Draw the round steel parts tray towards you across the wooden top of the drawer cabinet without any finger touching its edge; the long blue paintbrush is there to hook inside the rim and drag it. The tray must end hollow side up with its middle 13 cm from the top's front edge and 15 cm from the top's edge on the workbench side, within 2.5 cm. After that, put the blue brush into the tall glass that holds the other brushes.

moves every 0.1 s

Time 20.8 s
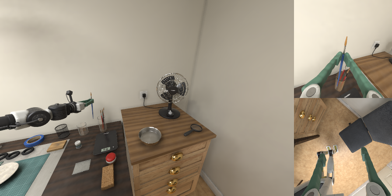C522 R617557245500600500590500456124e626469171 L393575429517518597599500483007e345543287

L498500505502500497500
L496501509504500496500
L494501514508500493500
L491503518510499491500
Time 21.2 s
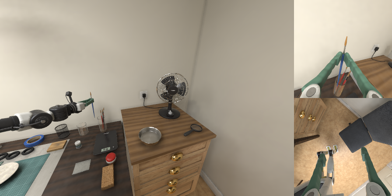C522 R617557245500600500590500456124e626469171 L391576433517511598598495483007e347544290

L492506517509499491500
L495511513507499493500
L499519507505500496500
L502527502
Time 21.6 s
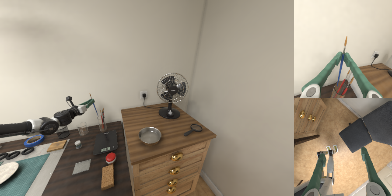C522 R617557245500600500590500456124e626469171 L389581438518499598597486482007e352547299

L504533500
L504536500e514509520
L504536501
L505534501
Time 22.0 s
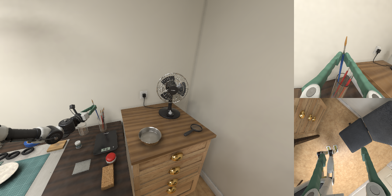C522 R617557245500600500590500456124e626469171 L391595438518498598597486482007e357551306

L504537500
L504533500
L503526500
L502519500
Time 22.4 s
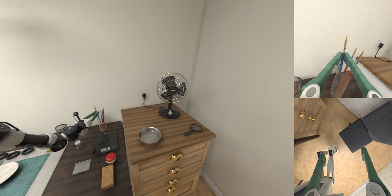C522 R617557245500600500590500456124e626469171 L393609438518498598597486482007e364558312

L502515500
L502513499
L501508500
hold
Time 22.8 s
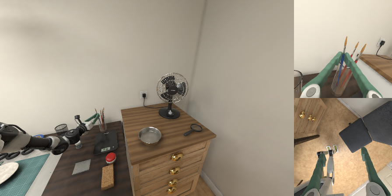C522 R617557245500600500590500456124e626469171 L393614438518498598597486482007e366561314

hold
hold
L500500499500500500510
L500500500500500500508
L500500500
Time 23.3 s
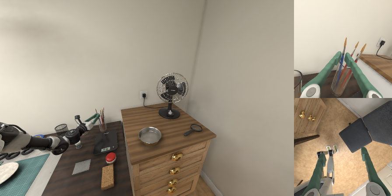C522 R617557245500600500590500456124e626469171 L393614438517498598597486482017e366561314

hold
L500500498
L498499491
L496497481500500500510
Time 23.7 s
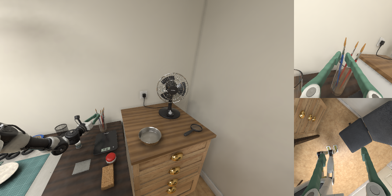C522 R617557245500600500590500456124e626469171 L393614437517498598597486482015e365561313

L494492468
L492486458500500500534
L492480455
L493477457500501500525
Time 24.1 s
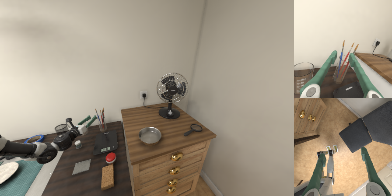C522 R617557245500600500590500456124e627469171 L390609421517498599598486483048e355554302

L495480467
L496486478
L498494490
L499498497
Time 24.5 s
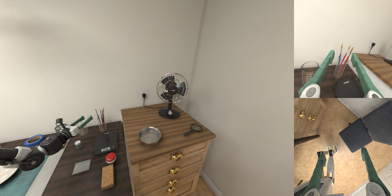C522 R617557245500600500590500456124e626469171 L388602410517499599598486483061e348548293

hold
hold
hold
hold
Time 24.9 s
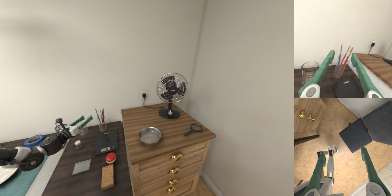C522 R617557245500600500590500456124e626469171 L388602410518498598597486482061e348548293

hold
hold
hold
hold
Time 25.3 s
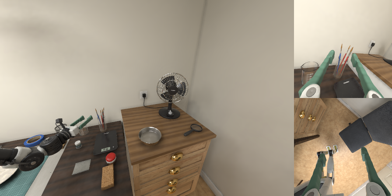C522 R617557245500600500590500456124e626469171 L388602410518498598597486482061e348548293

done
